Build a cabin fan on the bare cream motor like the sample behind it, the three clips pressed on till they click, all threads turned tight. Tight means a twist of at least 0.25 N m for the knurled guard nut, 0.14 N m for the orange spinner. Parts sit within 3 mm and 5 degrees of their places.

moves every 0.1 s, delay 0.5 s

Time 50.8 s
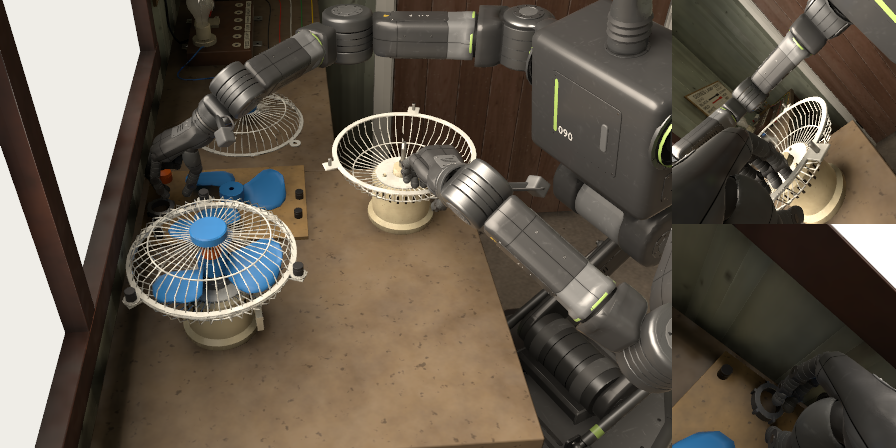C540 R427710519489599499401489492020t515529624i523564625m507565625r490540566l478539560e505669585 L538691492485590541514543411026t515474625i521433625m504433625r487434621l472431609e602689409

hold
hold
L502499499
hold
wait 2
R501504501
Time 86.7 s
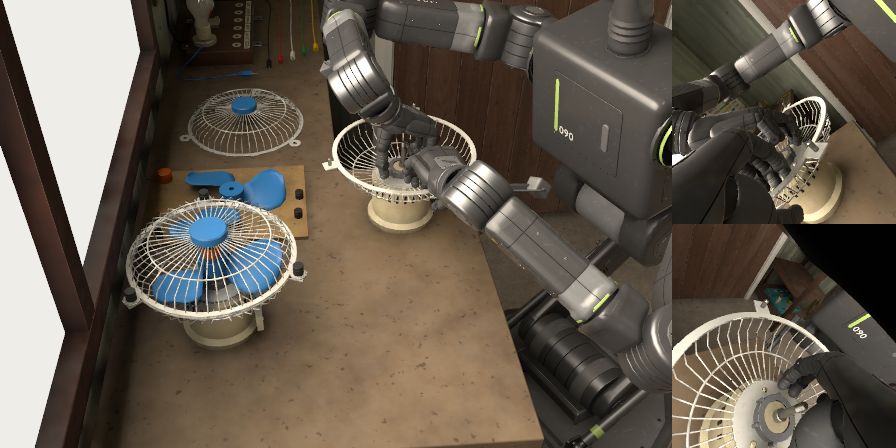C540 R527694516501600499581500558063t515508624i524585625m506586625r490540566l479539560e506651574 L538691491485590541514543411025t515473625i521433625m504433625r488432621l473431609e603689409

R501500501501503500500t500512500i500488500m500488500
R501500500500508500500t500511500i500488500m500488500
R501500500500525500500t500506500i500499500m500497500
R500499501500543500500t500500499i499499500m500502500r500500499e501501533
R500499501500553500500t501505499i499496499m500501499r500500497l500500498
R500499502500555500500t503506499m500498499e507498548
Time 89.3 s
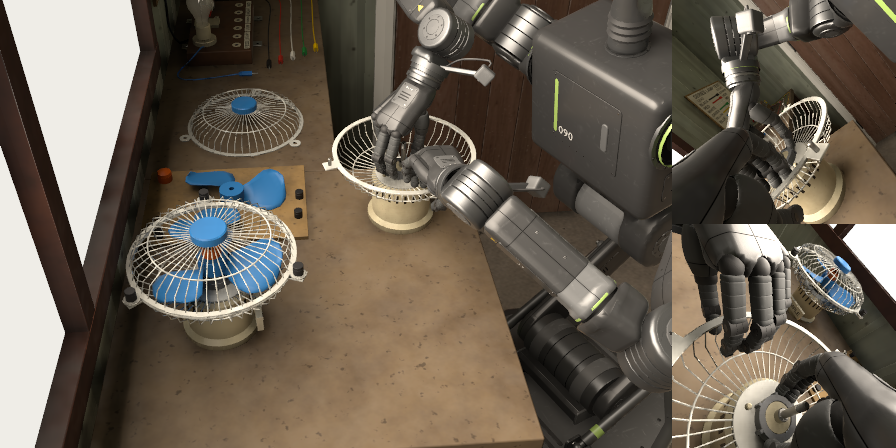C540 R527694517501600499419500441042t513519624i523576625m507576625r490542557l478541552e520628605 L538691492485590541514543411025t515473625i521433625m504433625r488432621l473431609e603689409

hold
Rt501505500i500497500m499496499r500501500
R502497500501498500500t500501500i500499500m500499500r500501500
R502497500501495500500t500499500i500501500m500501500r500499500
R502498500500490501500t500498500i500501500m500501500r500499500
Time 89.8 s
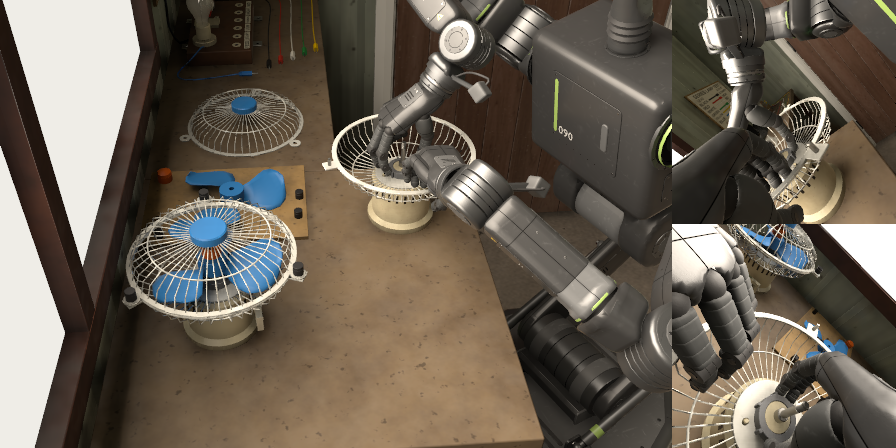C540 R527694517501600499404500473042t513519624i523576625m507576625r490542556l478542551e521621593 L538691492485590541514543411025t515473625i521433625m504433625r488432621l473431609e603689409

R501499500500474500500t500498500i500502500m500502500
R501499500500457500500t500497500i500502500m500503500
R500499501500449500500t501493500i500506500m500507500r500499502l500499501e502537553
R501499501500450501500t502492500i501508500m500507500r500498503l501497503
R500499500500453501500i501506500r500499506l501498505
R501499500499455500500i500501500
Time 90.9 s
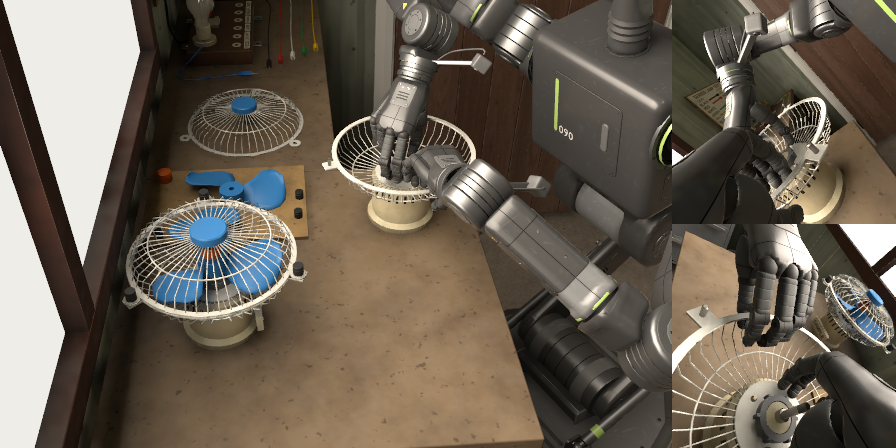C540 R528694517500600501456501410062t514509624i524587625m507585626r490540560l479539554e521637615 L538691492485590541514543411025t515473625i521433625m504433625r488432621l473431609e603689409

R502499500500447501500r500500502e482508467 L520477490503502502500
R502499500500445500500 L526484488504503502500
R502499499500444500500l501500501e482503453 L527496489504503502500
R501499499500444500500 L521507492504503502500
R501499499500445500500e488499450 L511512498503502501500
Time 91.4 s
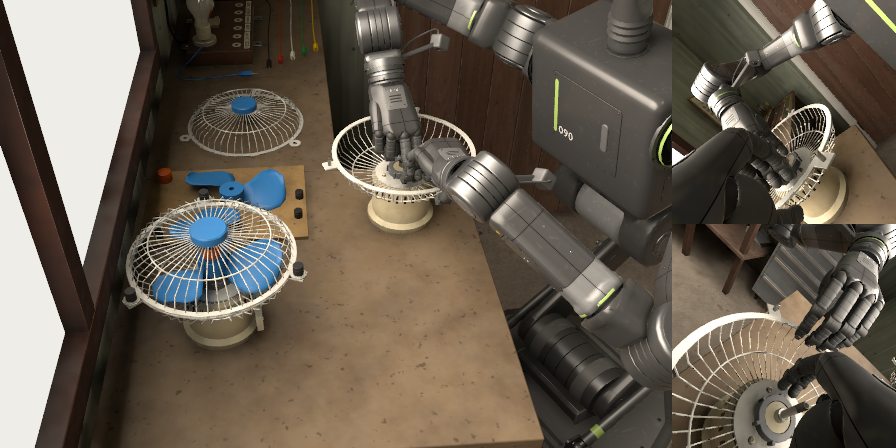C540 R527694517500600501532501405062t515508624i523585625m506585626r490540564l478539557e517649616 L539685490484590541514543411025t515473625i521433625m504433625r488432621l473431609e603686408

R501499500500445500500 L501513504
R500499500500445501500 L496510507
R500500501500446501500e498496455 L495509507
R501501501500461501500 L497505505
R501499501500481501500e501493485
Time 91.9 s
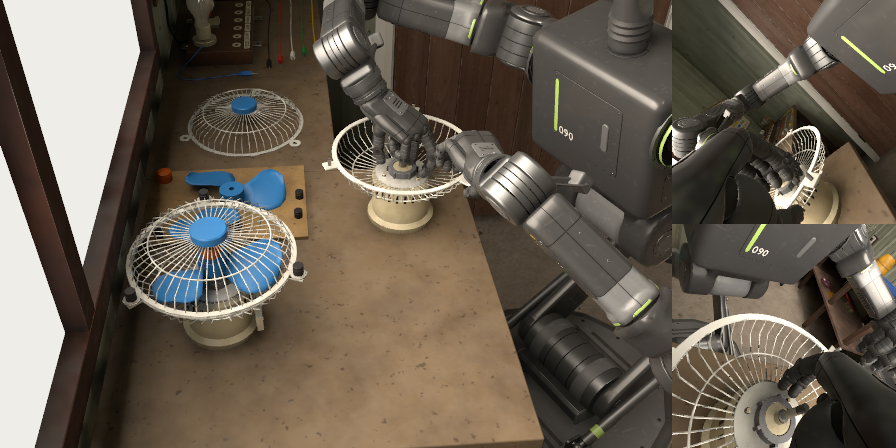C540 R527694517500600500595500469062t515508624i523585625m506585626r490540566l479539559e509652596 L550680485483587547508549413025t515473625i521433625m504433625r488432621l473431609e612688404

L500499501e500498499
R500499501 L500499501
hold
hold
hold
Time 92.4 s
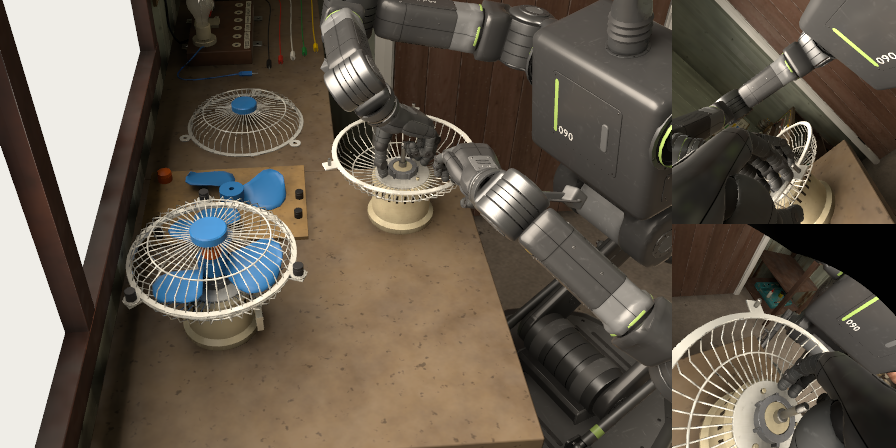C540 R527694516501600499584500555062t515508624i523585625m506585626r490540566l479539559e506651575 L549686487484586548508550414025t515473625i521433625m504433625r488432621l473431609e612691405

hold
R501500501
hold
hold
hold
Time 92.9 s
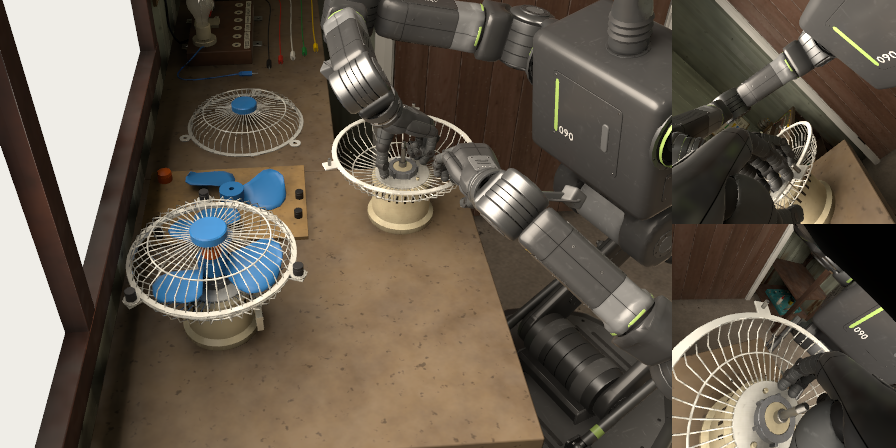C540 R527694516500600500581500558062t515508624i523585625m506585626r490540566l479539559e506650574 L548686487484586548508550414025t515473625i521433625m504433625r488432621l473431609e612691405

R500499501t500505500i500496500m500496500
R500498501500501500500t500510500i500491500m500490500
R500498501500503500500t500513500i500488500m500488500
R501499501500508500500t500511500i500489500m500489500
R500499501500523500500t501501500i500499500m500501499
R500499500500539500500t501507499i499497499m500500498r500500497l500500498e501500529
R500500500500548500500t502514498i499494499m500497498
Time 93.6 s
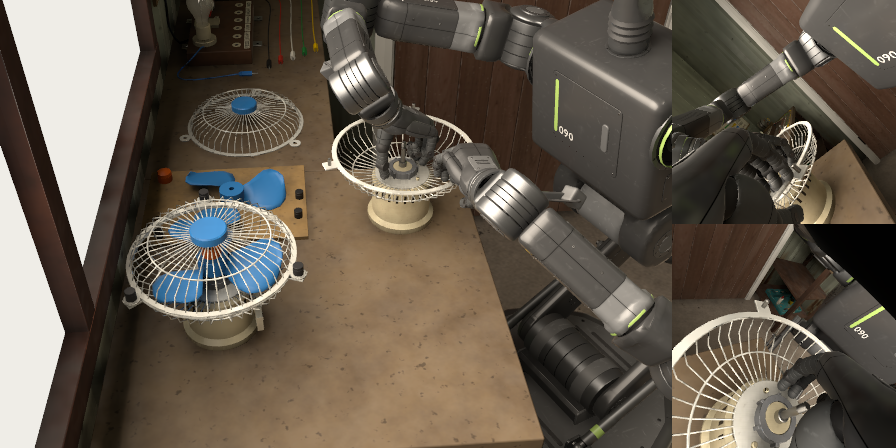C540 R527694517500600500582500558058t515510624i523583625m506583626r490540566l479539559e506651574 L548686487484586548508550414025t515473625i521433625m504433625r488432621l473431609e612691405

R500499501500550500500i499493499m500494499r500500497l501500497
R501499502500551500500t503516497i499490498m500490498r500500497l501500497e508500545
R501499502500551500500i499489498r500500497
R501499501500550500500t503516497m499490498r500500497l500500498e514496545
R501499501499550500500i500491499r500500497l500500498
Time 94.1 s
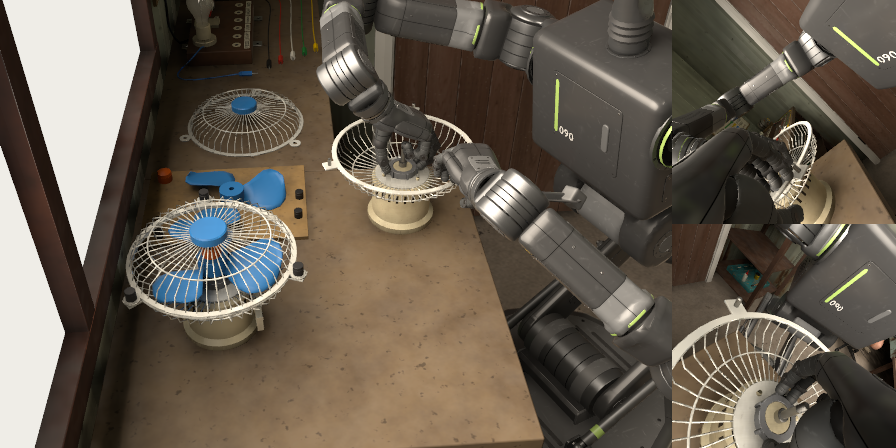C540 R527694516500600500597500524044t514518624i524578625m506576625r490540565l479539558e506651581 L548686487484586548508550414025t515473625i521433625m504433625r488432621l473431609e612691405

R501499501499550500500l500500498e517494539
R501499501500550500500r500501497l500501498
R501499501500549500500
R501499501500547500500e515488521
R501499501500546501500t503517497r499501499l500501499
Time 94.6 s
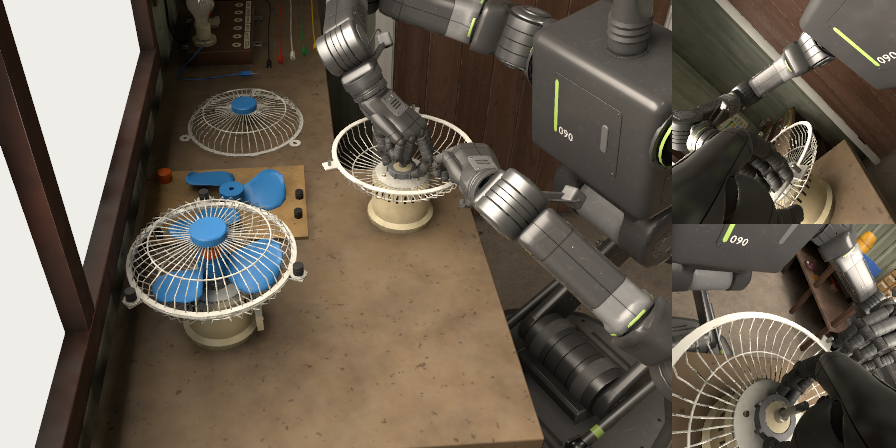C540 R527694517500600501581500441041t514519624i523576625m507575625r491540560l479539555e511650602 L548686487483586548508550414025t515473625i521433625m504433625r488432621l473431609e612691405

R502499501500544501500
R502499501500539501500e505481498
R501499500500530500500r500502499l500501499
R501499500500522500500t507516497
R501499500500519501500
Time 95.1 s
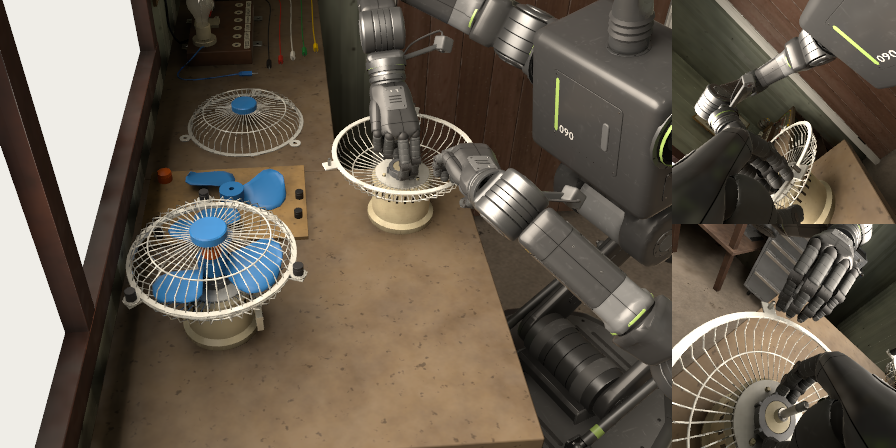C540 R527694517501600500510500401041t514519624i523576625m506575625r491541557l479540552e519647618 L548686487484586548508550414025t515473625i521433625m504433625r488432621l473431609e612691405

R501499500500518501500
R502499500500518501500
R502499500500518500500
R502499500501518500500
R502499500501518500500e499484481
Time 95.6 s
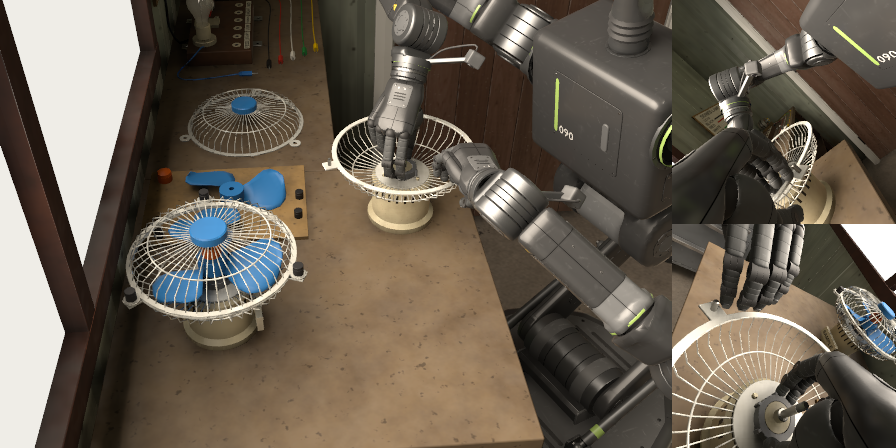C540 R527694517501600500460500408041t513519624i523576625m506575625r490543556l478542551e521639617 L548686487484586548508550414025t515473625i521433625m504433625r488432621l473431609e612691405

R502499500501518501500
R502499500500518501500t503517497
R502498500500518501500
R501499499501518500500
R501499499501519500500
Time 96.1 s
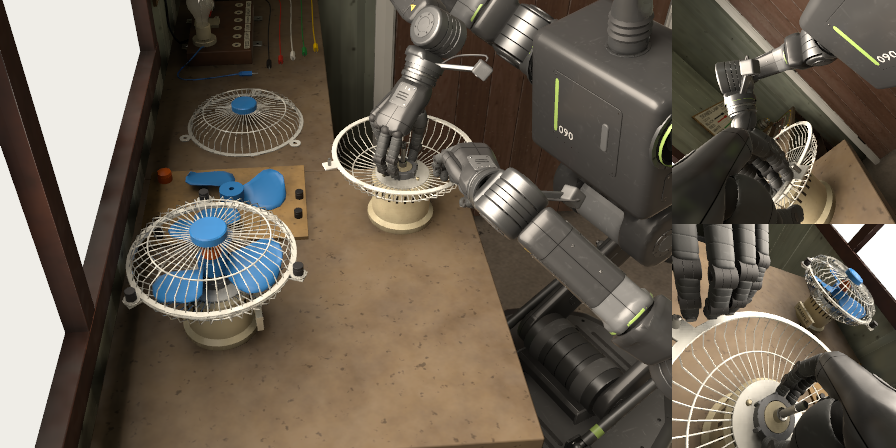C540 R527694517501600500431500427041t515519624i523576625m506574625r490543556l478542551e520635611 L548686488484586548508550414025t515473625i521433625m504433625r488432621l473431609e612691405

R501499499501519500500
R501498500500518501500e503485476
R501498500500514501500
hold
hold
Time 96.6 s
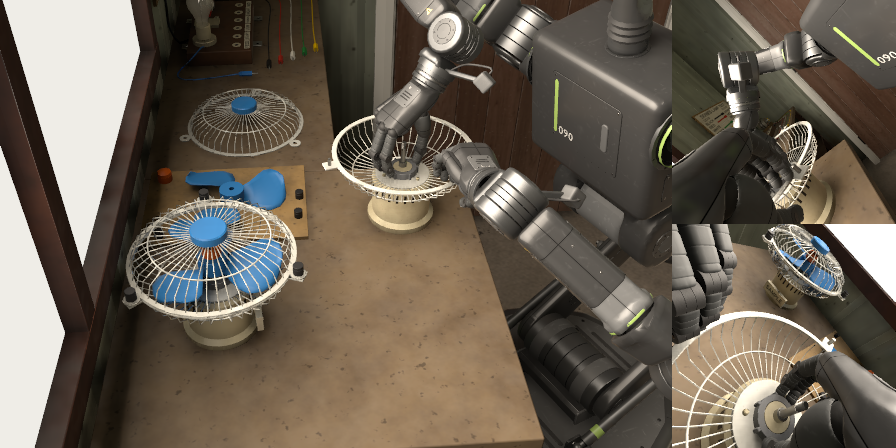C540 R527694517501600500412501452041t515519624i523576625m506574625r490543556l478542551e519628602 L548686488484586548508550414025t515473625i521433625m504433625r488432621l473431609e612691405

hold
Rt502509499i500496500m499496499
R501498500501499500500t499500500i500501500m500499500
R501498500501496500500t500499500m500501500
R501498500500490500500t500499500i500501500m500502500
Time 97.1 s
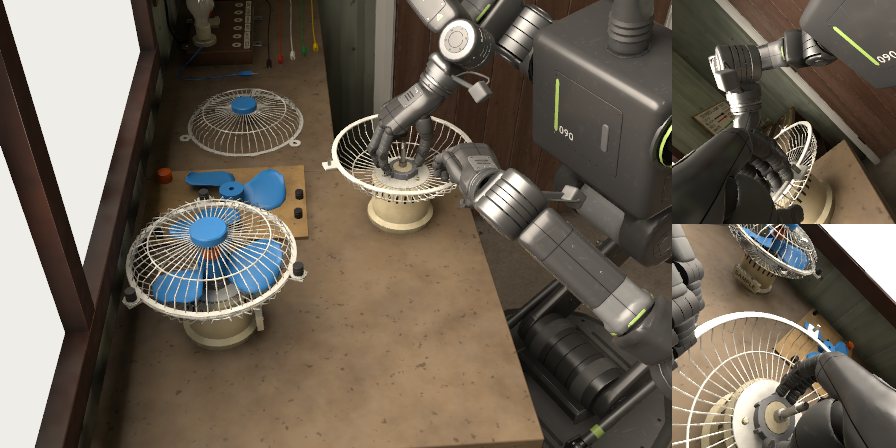C540 R527694517500600499404500472041t514519624i523576625m506574625r490543556l478542551e520622593 L548686487484586548508550414025t515473625i521433625m504433625r488432621l473431609e612691405

R501499500500474500500t500498500i500501500m500502500
R501499501500457500500t500498500i500502500m500503500
R501499502500449500500t501491500i500508500m500508500r500498504l500499503e503536554
R500499502499450500500t500490500i501510500m500508500r500499504
R500499501499452500500t500493500i501506500r500498507l501498506
R500500500499454500500t500498500i501500500l500499504
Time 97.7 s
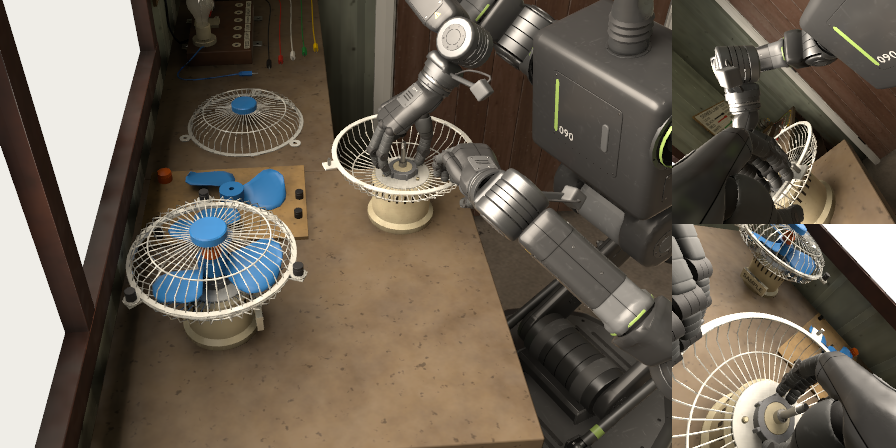C540 R527694517501600500407501463046t514517625i522579626m506576625r490543556l478542551e520623595 L548686487484586548508550414025t515473625i521433625m504433625r488432621l473431609e612691405

R500499499499456500500t500501500r500500503l500500503
R501499499499455500500i500498500r500500502l500500502e492527501
R501499500499453501500r500500502e485532492
R501500501500449501500
R500500501500445501500r500500502l501500501
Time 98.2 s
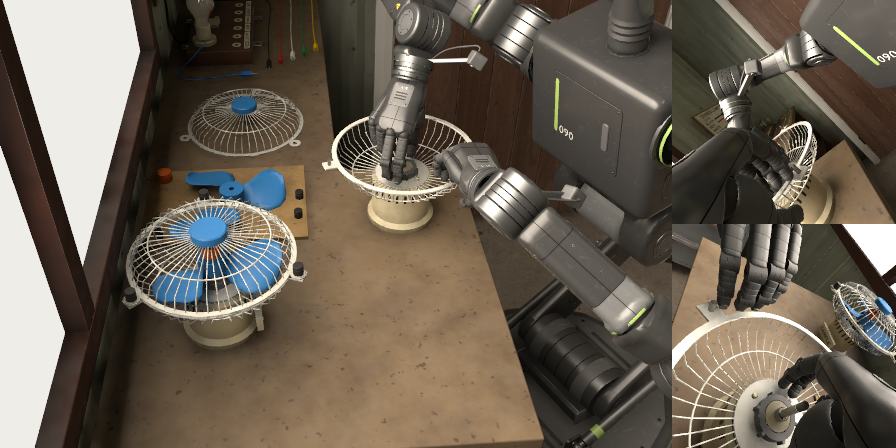C540 R527694517501600501464501407065t515507625i523588626m506585626r490541561l478540555e521639616 L548686488483586548508550414025t515473625i521433625m504433625r488432621l473431609e612691405

R501499499500450500500r500499501
R502499499499470500500
R502499500500489500500l500499501
hold
R501499501500500500500
